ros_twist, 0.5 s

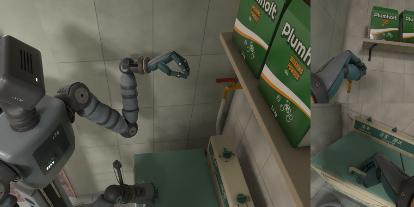R 340 143 847, -19 30 -94, 83 55 1, 26, tips 15 26 125, 21 68 125, 4 68 125, -13 68 121, -27 70 109. L 379 410 1269, 94 -16 -31, -34 -62 -71, 0, tips 15 -41 124, 21 -51 126, 4 -49 125, -12 -51 122, -27 -53 109. Camera 585 -285 1881, -29 62 -73, 91 42 0

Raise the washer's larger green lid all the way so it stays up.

right_twist: {linear: {x: -0.004, y: 0.002, z: -0.011}, angular: {x: -0.02, y: 0.01, z: 0.00}}
right_gripper: {position: 0.016}
right_thumb: {thumb_x: 0.000, thumb_y: 0.014, thumb_z: 0.000}
right_index: {index_x: 0.000, index_y: -0.010, index_z: 0.000}
right_middle: {middle_x: 0.000, middle_y: -0.010, middle_z: 0.000}
right_ring: {ring_x: 0.000, ring_y: -0.008, ring_z: 0.000}
right_little: {little_x: 0.000, little_y: -0.010, little_z: 0.000}
left_twist: {linear: {x: 0.000, y: 0.000, z: 0.000}, angular: {x: 0.00, y: 0.00, z: 0.00}}
left_gripper: {position: 0.000}
left_thumb: {thumb_x: 0.000, thumb_y: 0.000, thumb_z: 0.000}
left_index: {index_x: 0.000, index_y: 0.000, index_z: 0.000}
left_middle: {middle_x: 0.000, middle_y: 0.000, middle_z: 0.000}
left_ring: {ring_x: 0.000, ring_y: 0.000, ring_z: 0.000}
left_little: {little_x: 0.000, little_y: 0.000, little_z: 0.000}
